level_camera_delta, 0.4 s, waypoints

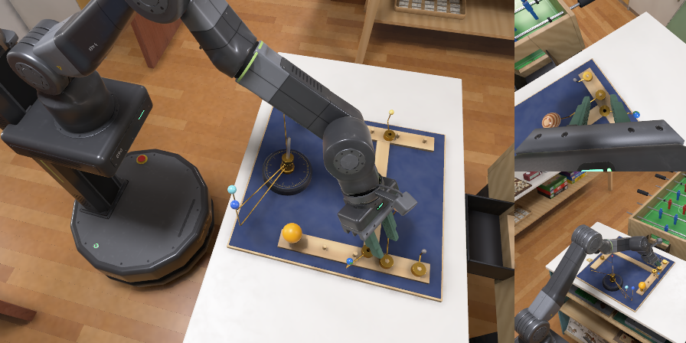R 211 666 232, 40 83 -40, -71 0 -71, 37. Camera 758, -3 86 51, 100 4 0

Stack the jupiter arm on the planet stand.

R517528482499497498500
